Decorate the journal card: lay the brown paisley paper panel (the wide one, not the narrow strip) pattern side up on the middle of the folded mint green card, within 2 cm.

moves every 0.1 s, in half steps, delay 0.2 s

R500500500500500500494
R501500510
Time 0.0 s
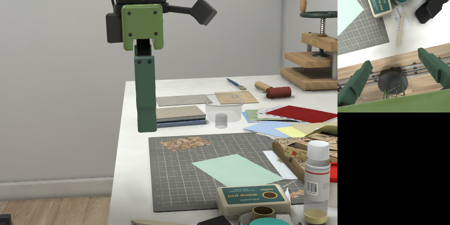C515 R491545408500600500507500400104e409403427

R505500527500498500488
R511502553500494500500
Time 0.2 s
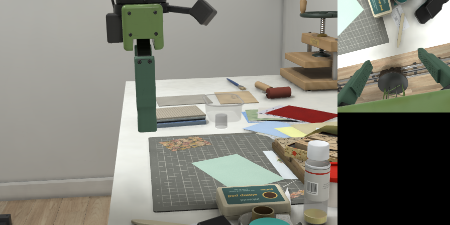C515 R492545408500600500507500400100e409403427

R516504580500490500493
R520506597500488500500
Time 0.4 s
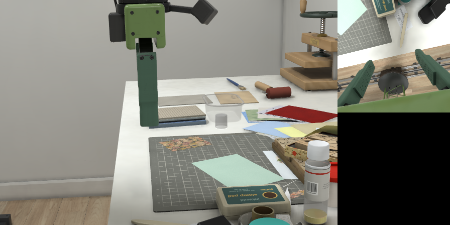C515 R492545412500600500508500400092e409403428

R520508601500488500500
R520512601500490500500
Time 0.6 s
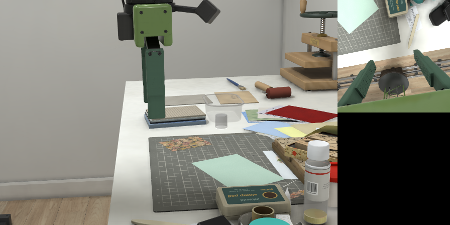C515 R494545422500600500512500401085e410403433

R520514601500490500500
R520518599502488500500
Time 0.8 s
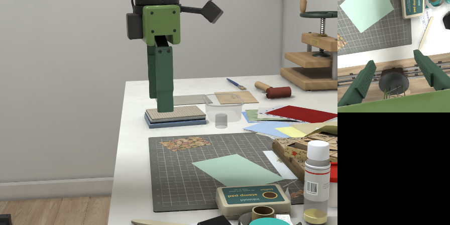C515 R496546433500600500516500401085e412404439

R520522599502488500500
R520526597500488500500
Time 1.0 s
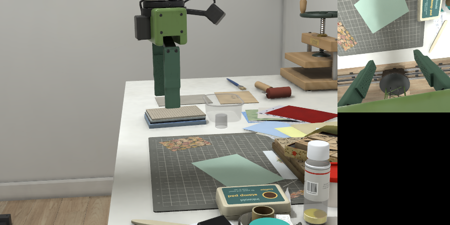C515 R499548444500600499521500402085e414405446

R520530597500488500500
R520536595500490500500
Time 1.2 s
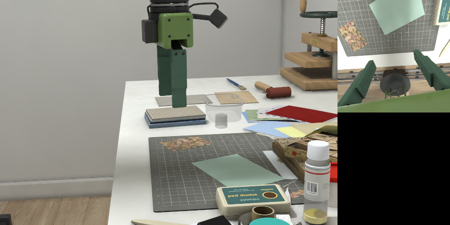C515 R501551455500600500525500403085e417407452

R518544592502490500500
R517552586502488498500
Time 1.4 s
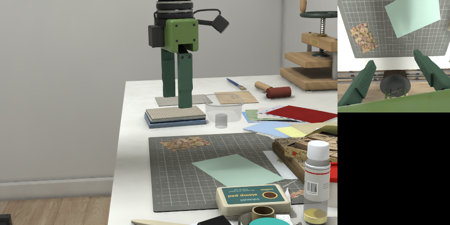C515 R503554466499600499529500404085e420410458

R516562578500488498500
R511568564500490500500
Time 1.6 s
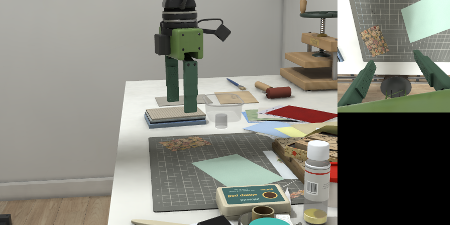C515 R505559476499600500533500406085e423413464

R510570543500492500500
R506558521502492500500
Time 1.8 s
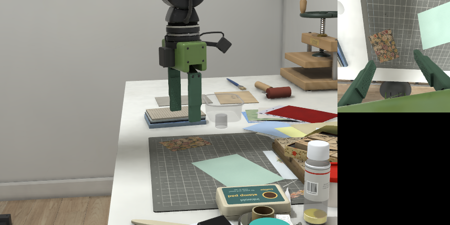C515 R507567485500600499537500407085e427418470

R503540510
R500520502500498498500
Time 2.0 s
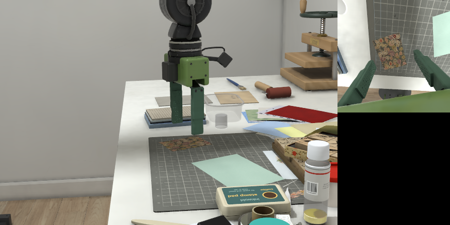C515 R507574488499600499540500408085e432423474

hold
hold
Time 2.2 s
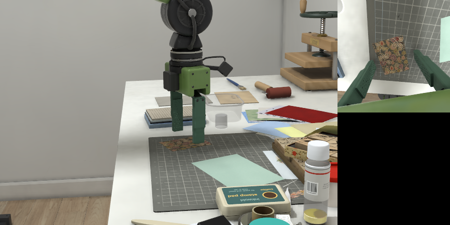C515 R508578489500600500542500409085e434426475

hold
hold
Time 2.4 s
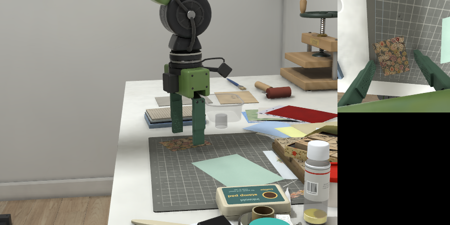C515 R508578489500600500542500409085e434427475

R498502502
R496508502
R496510502
R496510502
